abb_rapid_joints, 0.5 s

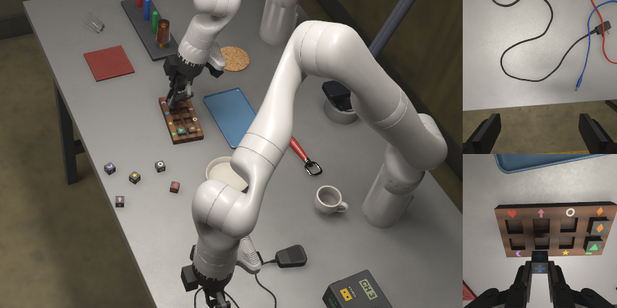R joints 21 34 -21 115 49 30 94, 455 -104 928, 26 -2 -96, 8 100 0, 19. L joints 8 44 43 80 -31 68 -141, 583 475 1006, 0 0 -100, 0 100 0, 85. Camera 879 968 2173, -31 -54 -78, -93 36 12
T_ROB_R: MoveAbsJ [21.3,34.3,-21.1,115.4,49.4,29.5,94.4], vmax, fine, tool0;
T_ROB_R: g_MoveTo 18.9;
T_ROB_L: MoveAbsJ [7.5,43.9,42.7,80.2,-30.5,67.7,-141.3], vmax, fine, tool0;
T_ROB_L: g_MoveTo 85.4;

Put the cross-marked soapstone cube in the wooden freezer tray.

T_ROB_R: MoveAbsJ [22.5,34.8,-20.2,116.4,51.2,28.0,93.3], vmax, fine, tool0;
T_ROB_R: g_MoveTo 9.3;
